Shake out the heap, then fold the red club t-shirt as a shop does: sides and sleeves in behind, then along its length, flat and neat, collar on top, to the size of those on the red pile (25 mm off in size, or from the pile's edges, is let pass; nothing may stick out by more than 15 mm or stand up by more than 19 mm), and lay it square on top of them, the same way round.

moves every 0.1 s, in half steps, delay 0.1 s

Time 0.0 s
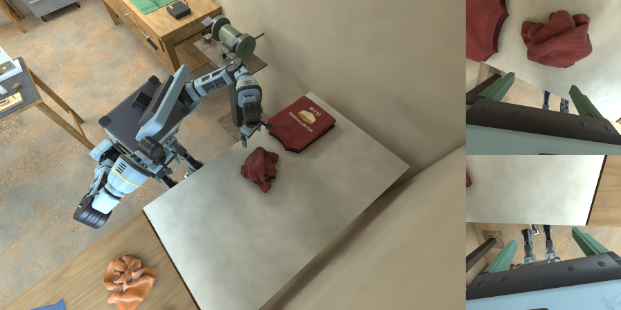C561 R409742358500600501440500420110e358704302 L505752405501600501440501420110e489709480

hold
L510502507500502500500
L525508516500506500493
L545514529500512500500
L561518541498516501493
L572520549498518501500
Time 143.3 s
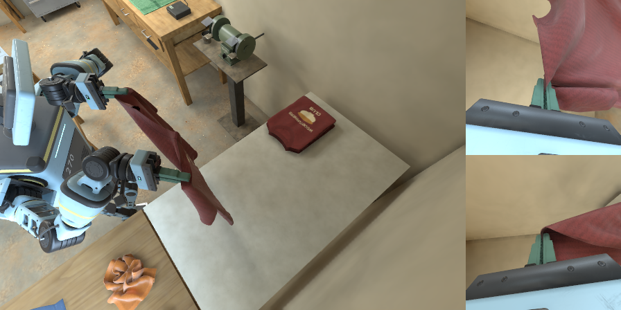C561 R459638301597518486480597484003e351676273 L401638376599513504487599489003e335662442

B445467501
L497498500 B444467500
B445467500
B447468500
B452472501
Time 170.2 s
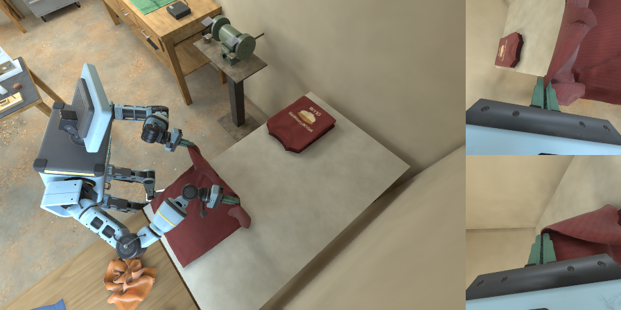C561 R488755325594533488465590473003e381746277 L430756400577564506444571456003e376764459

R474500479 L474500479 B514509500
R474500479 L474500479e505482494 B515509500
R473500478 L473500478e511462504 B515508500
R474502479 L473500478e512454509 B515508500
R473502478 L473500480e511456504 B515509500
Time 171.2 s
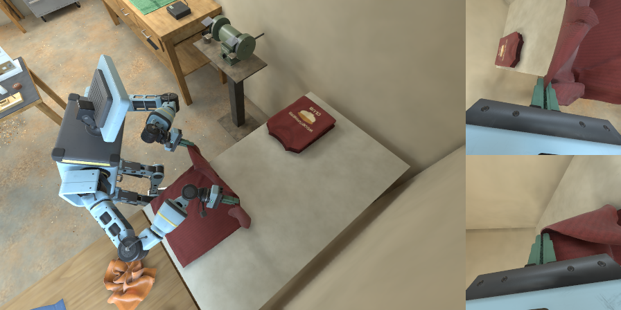C561 R488755325594532488466590473003e384745275 L430756400577564506444571456003e394747469

R474502479 L474500479e504466489 B514508500
R476502481 L474500479e503470488 B514508500
R476500481 L476500481e502470486 B514508500
R478500481 L477502482e502472486 B513508500
R478500481 L477500482e501476482 B512507500
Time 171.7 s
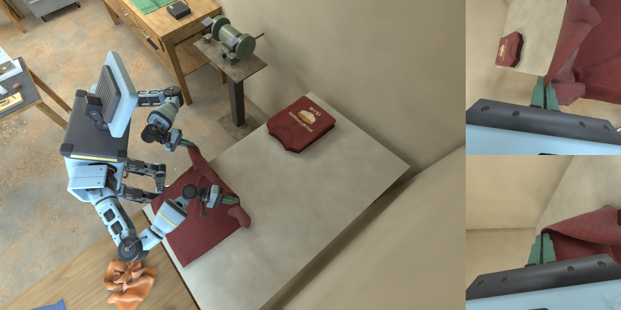C561 R488755325594532488466590473003e384744275 L430756400576564507444571457003e402738470

R478498484 L477498482e501478484 B512507500
R478498484 L480498483e500478483 B511507500
R481502484 L481502484e500480483 B511506500
R481502484 L481500484e498478481 B511506500
R482500483 L482498486e498478484 B510506500
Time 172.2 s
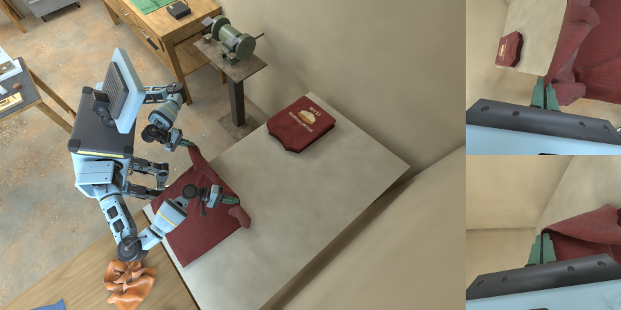C561 R489755325594532488466590473003e383743275 L430756400576564506444571457003e408732470

R485500486 L483500488e498482484 B509506500
R484500489 L484500489e498486484 B508505500
R484500489 L486500488e498488484 B508504500
R486502488 L487500490e499492488 B507504500
R488500491 L488500491e498490487 B507504500
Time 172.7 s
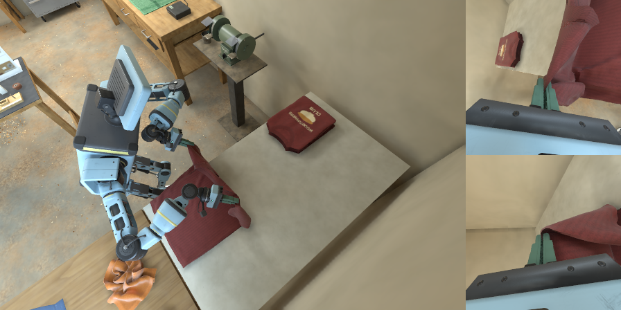C561 R488755325594532488466590473003e383742276 L430756400576564506444571457003e411728470

R490498493 L490500493e498492487 B506504500
R491500494 L490500493e498490491 B505503500
R492502493 L492500493 B504502500
R494500495 L494500495 B503502500
R496500495 L495500496 B503502500
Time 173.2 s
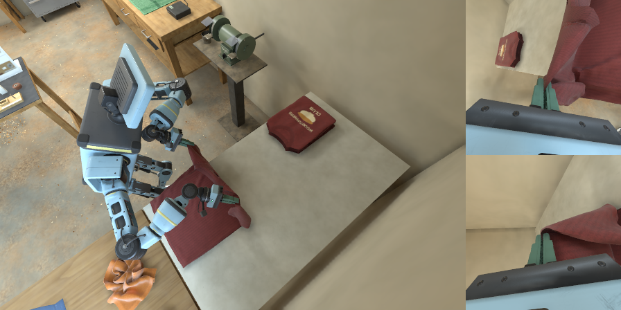C561 R489755325594532488466590473003e383741276 L430756400576564506444571457003e413726469

R496498498
L499500498
R499500498
hold
hold
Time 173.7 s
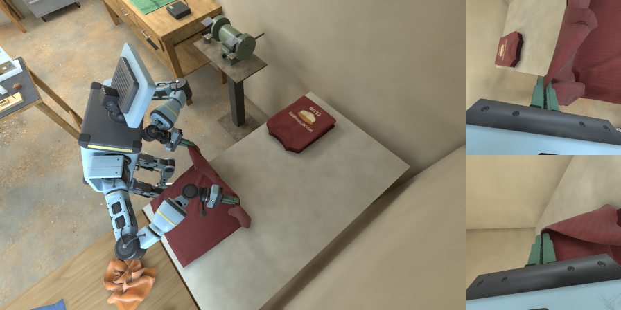C561 R488755325594532488466590473003e382741276 L430756400576564506444571457003e414726469

hold
hold
hold
hold
R502500503496500505500 L502502503496500505500e501500512
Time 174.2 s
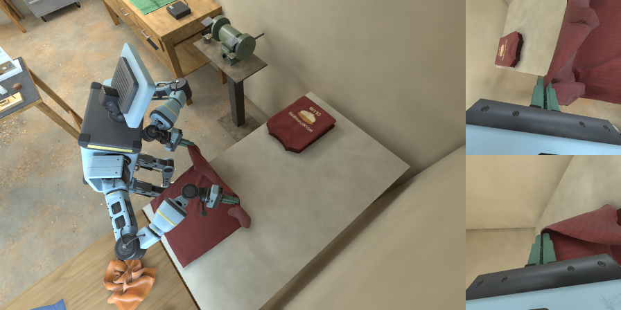C561 R488755325594532488466590473003e382741276 L430756400576564506444571457003e414726469

R506502505490500510500 L505502504492500513500e501494522
R510502507485500516500 L508504507487500522500e501490534
R512504509481502522500 L510504510483500528500e500488543
R512502509480502523500 L512504509482500529500e499488541
R512504509478500524500 L512504509482498529500e499490541
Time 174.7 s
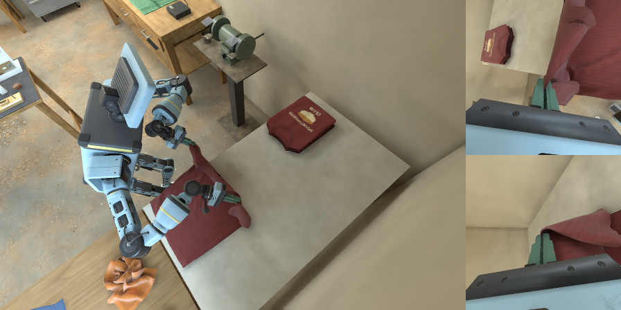C561 R491756327589543484454580463003e390740280 L432757401564577499433555450003e414724478

R512504509478500524500 L510504510482498529500e499494541
R513502510480502523500 L510502510482500529500e498504537
R514500509480502523500 L510502507482500529500
R513500508480502523500 L510502507482500529500
R510502507480502523500 L509502508482500529500
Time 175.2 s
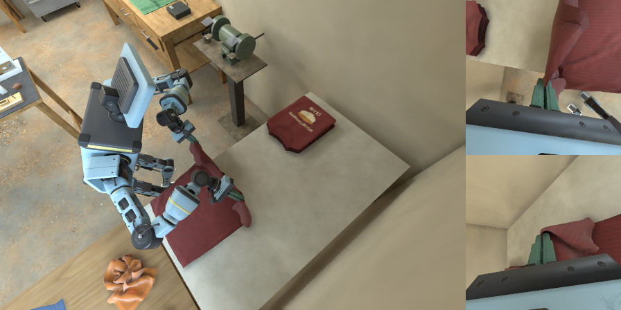C561 R494756330577558473438560450003e401738288 L435758404541590486422526443003e413727487

R510502507481500524500 L510500510482500529500
R512500509481500524500 L510500507483500528500
R512500509480502523500 L510500507483500528500
R512500509480502523500 L509500508482500529500
R512498506480500523500 L510498510482498529500
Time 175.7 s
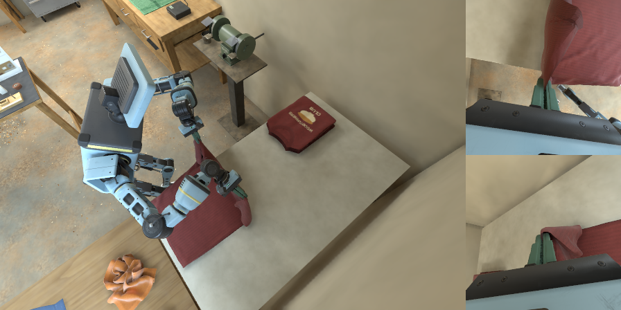C561 R497757332561568460426531441003e412735299 L438758406512594469420491441003e413735493

R510500507480500523500 L512498509483498528500
R510500507480502523500 L510498507483500528500
R512498509480502523500 L510496507482500529500
R512498509480500523500 L510496507482500529500
R512498509480500523500 L509496508483500528500
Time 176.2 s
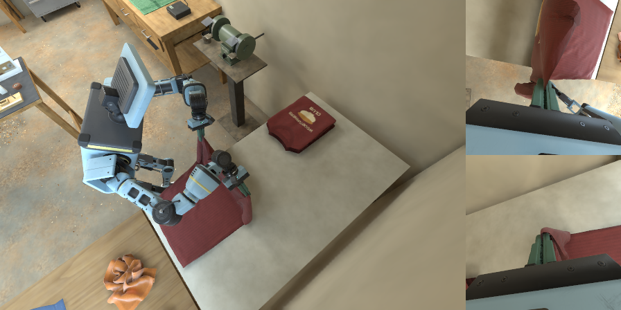C561 R500757335545572446422502438003e420731311 L441757409487588454427461444003e413742494

R510498507478500521500 L509496508485500526500
R509498506483500518500e516480541 L508498507486500521500
R506500505488500514500e511484532 L506498505489498516500
Re506488515 L504498502494498509500
Le501498502
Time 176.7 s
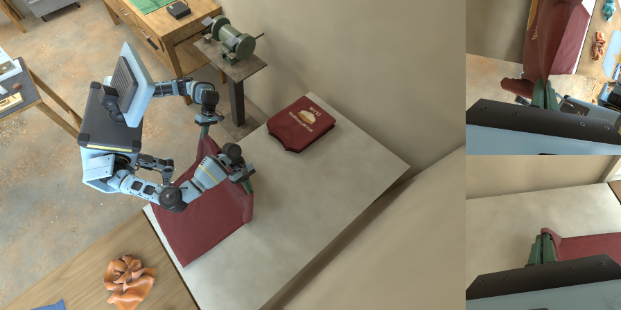C561 R502757336534570437423483439003e424727321 L443757410473579445436443449003e413746494

hold
R500498500500500500500
R500504500
hold
hold
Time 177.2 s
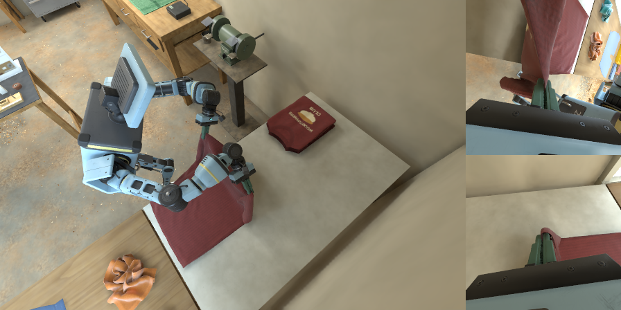C561 R503757336534570437423483439003e424726321 L443757410473579445436443449003e412745494

hold
hold
hold
hold
hold
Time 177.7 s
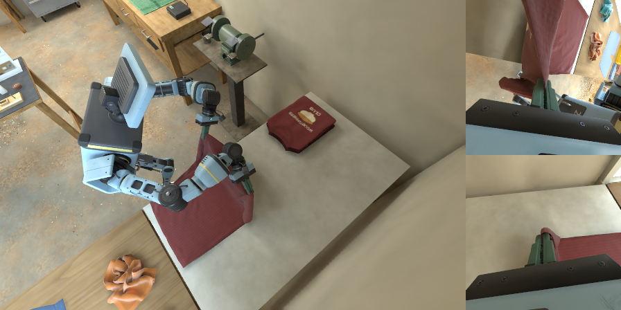C561 R502756336534570437423483439003e424726321 L443757410473579445436443449003e412745494

hold
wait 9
B501500500
B508503500
B521508500
B536513500
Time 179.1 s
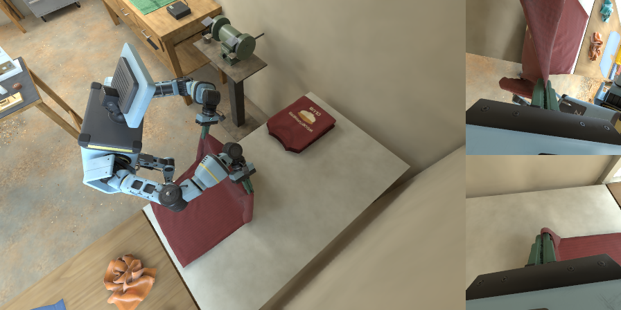C561 R504756337535570437423483439003e428726323 L444756411473579445436443449003e416745496

B547517500
B551518500
B548518500
B540515500
B528510500
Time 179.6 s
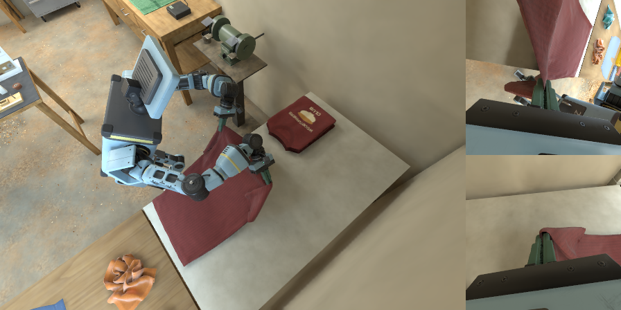C561 R530757351534570437423482439003e451726335 L471757425473579445436442449003e440745508

B513505500
hold
hold
hold
hold
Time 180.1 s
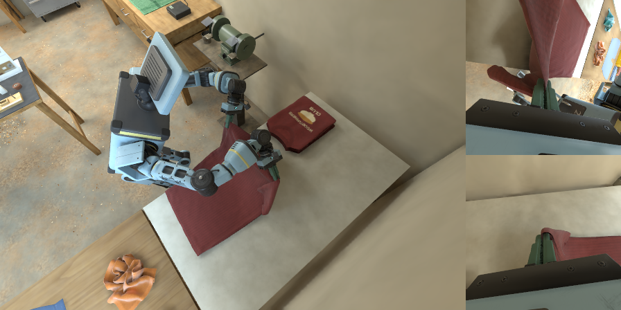C561 R532756352535570437423483439003e454726336 L473756426473579445436443449003e443745510

hold
hold
hold
hold
hold
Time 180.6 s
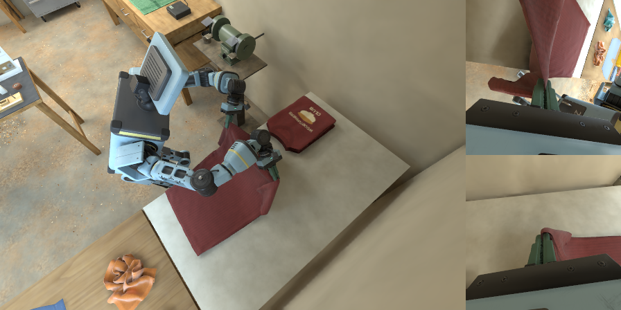C561 R533756352534570437423483439003e454726337 L473757426473579445436443449003e443745510

R505512504502500499500 L506512505
R512526509506500498500 L513526510502502499500
R520540513508500497500 L521542514504502499500
R525550516509502496500 L526552518506502498500
R526556518511502494500 L529556518505502496500
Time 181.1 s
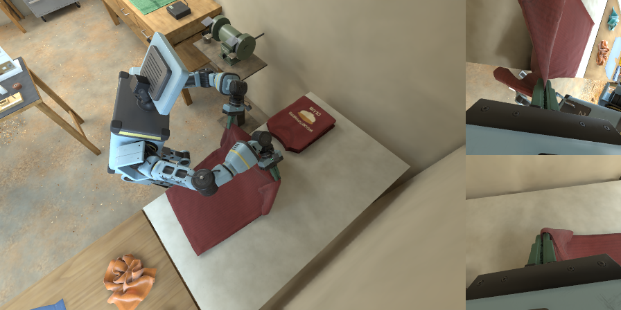C561 R536763354535572440422487438003e456730339 L477764428473581447435444448003e443748510

R526556518511500494500 L529556518505502496500
R528556517511500494500 L529556518506502498500
R528556517511500494500 L529556518506504498500
R528558517511500494500 L530556520505504496500
R526558515511502494500 L530558520506502495500
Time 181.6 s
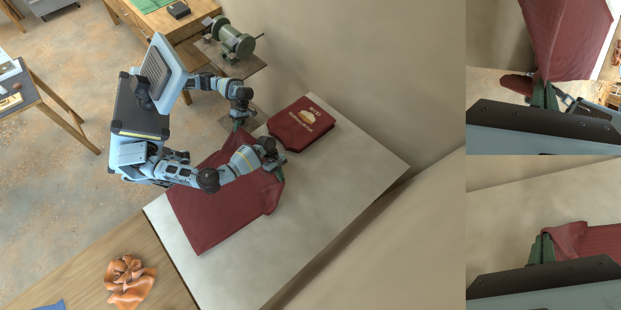C561 R543779359538576447421497439003e458737344 L484779433473584452432448448003e442752508

R525558516514502495500 L530558517510502493500
R525556514515500494500 L530558517511502492500e502502489
R525556514515500494500 L530558517511502492500e502500489
R526556515515500494500 L532554519510502490500
R533552520515500494500 L536552521510502490500
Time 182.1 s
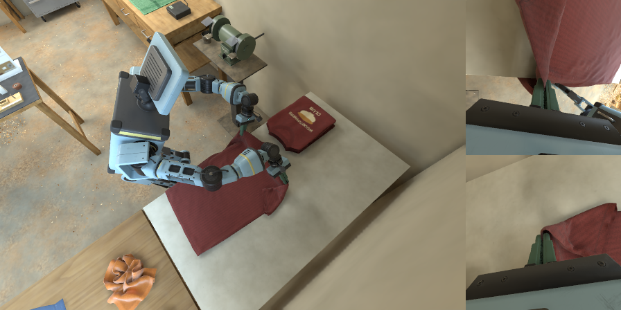C561 R551796363542580458420510440003e459745351 L494796439479590461427459445003e442754505

R537544522514500495500 L538546524508502491500
R534532522510498497500 L534534522505502494500
R526520518506498498500 L526522518504500495500
R513508510503500498500 L514510509
R504502505502500499500
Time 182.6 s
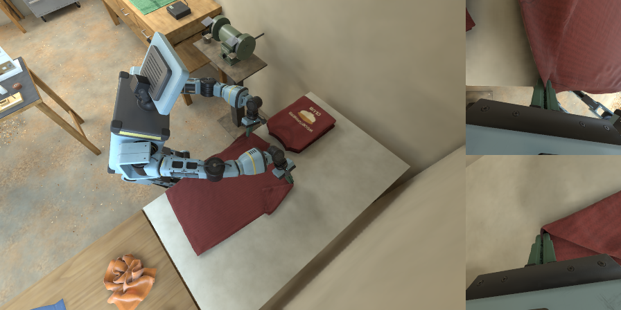C561 R558804368544582465421517441003e460749365 L501805444483592466425465444003e443754500

hold
hold
hold
hold
hold
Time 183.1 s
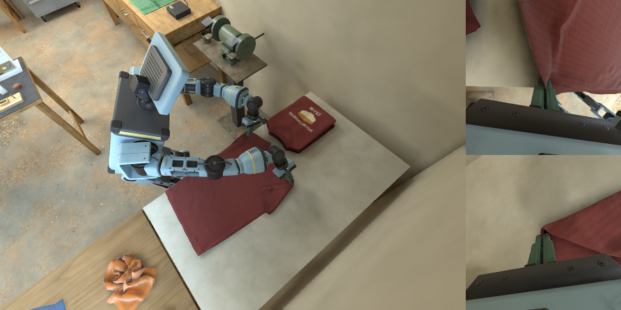C561 R558804368544583465421517441003e460749365 L501805444483592466424466444003e443754500

hold
hold
L500504497
L500506493
L500508490
L501508492500500500523
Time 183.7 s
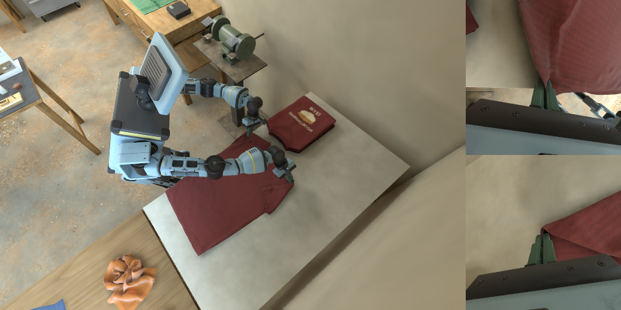C561 R558804368544583465421517441003e460749365 L501805443483592466425465444003e443755499

hold
hold
L500500500
L501498502
L503486508
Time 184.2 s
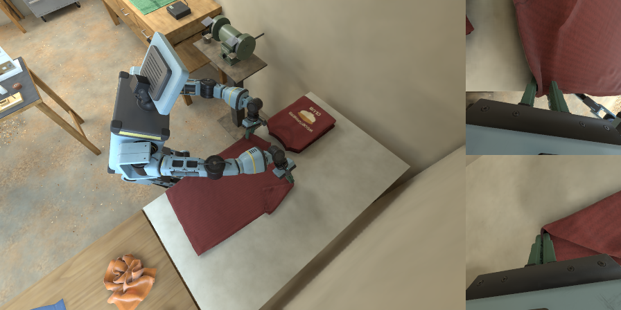C561 R558804368544583465421517441003e460749365 L501806442483592466425465444026e443755498

L508472514500500500504
L509452518
L507436520502500499513
L504428515508498491500
L500426507516496481521e501460534
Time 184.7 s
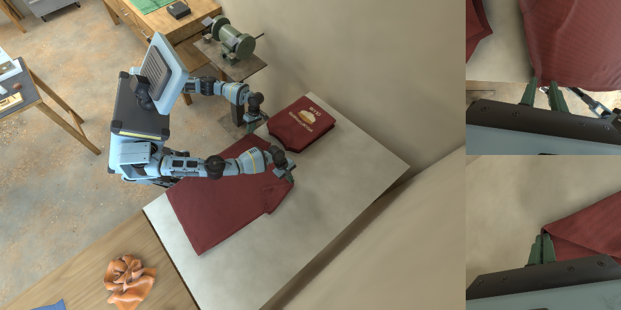C561 R558804368544583465421517441003e460749365 L503795446484593467424467444026e444748501

L496428501518496477500e499458536
L492432496517498480505
L490446493514498485500
R502500499 L491462492509498488500
L494482495
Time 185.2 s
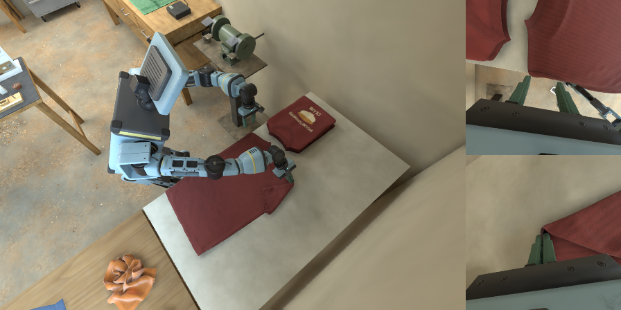C561 R558804368544583465421517441003e460749365 L502777445503598480422490438050e444739507

L499494498502500499500
hold
hold
R500504500
R500508500500500500524
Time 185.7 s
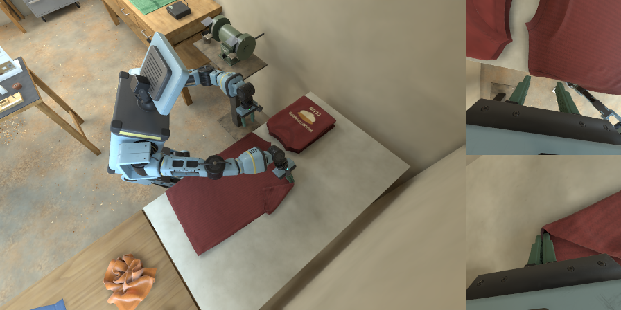C561 R558805368544583465421517441003e460749365 L502775445505598481422492438050e444738507

R500508500
hold
hold
hold
hold
hold
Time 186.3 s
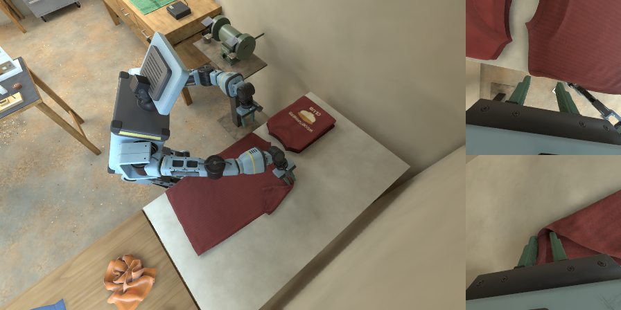C561 R558806368544583465421517441027e460749365 L502775445504598481422492438050e444738507

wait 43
R501498502500500500503
R498484507500500500503
R494466512500500500505
R488444514
R482428519501500502512
R474424515506498511500
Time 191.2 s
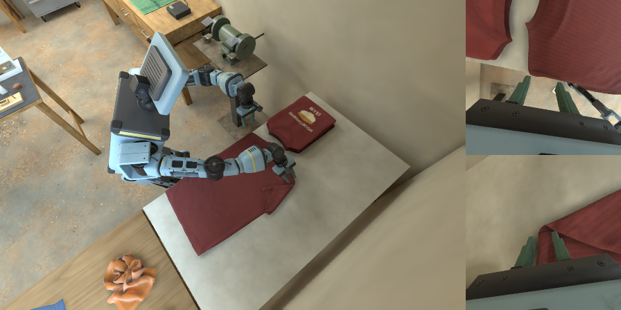C561 R556794371544583465421517441046e461744360 L502775445504598481422492438050e444738507

R466426508513494520512
R460428500516492525500
R455430497516492525508
R452432493515494524500
R450432490514498522507
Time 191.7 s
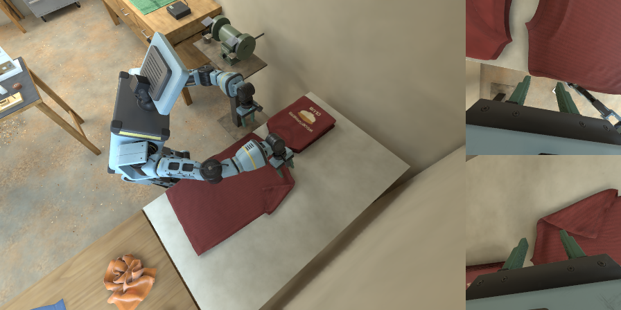C561 R545775372528594479422509438066e460733351 L502775445504598481422492438050e444738507

R449434489513500520500
R448436487512498519507
R445438484513498518500
R443440481513500518507
R442442479514500519500
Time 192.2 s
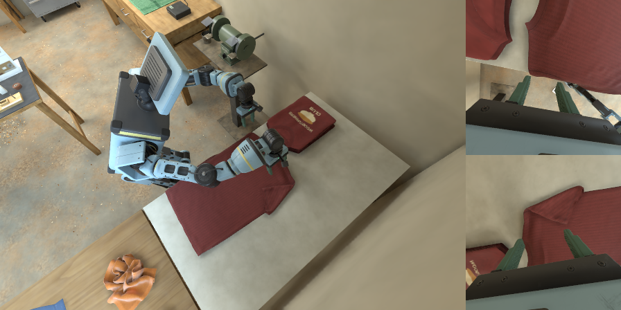C561 R532758368513599490422504438086e456726342 L502775445504598481422492438050e444738507

R444446479513500518503e482466466
R453458481509500516500e479464468
R464470485506500511500e485472476
R482486493505500506500e492484489
R496496498e498494497
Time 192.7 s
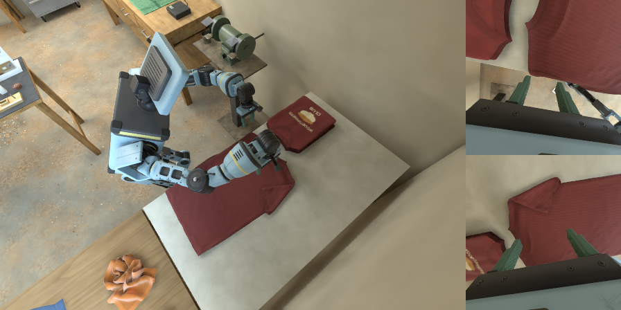C561 R519746364501600500422500438090e452718335 L501775445505598481422492438050e444738507

hold
L500500500
hold
B501500495
B503501487
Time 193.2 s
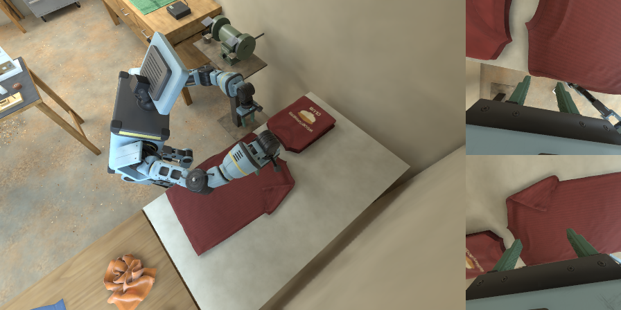C561 R519746363500600500422500438090e452718334 L502775444504598481422492438050e444738507

B506502478
B509503469
B512504460
B515504452
B517504446
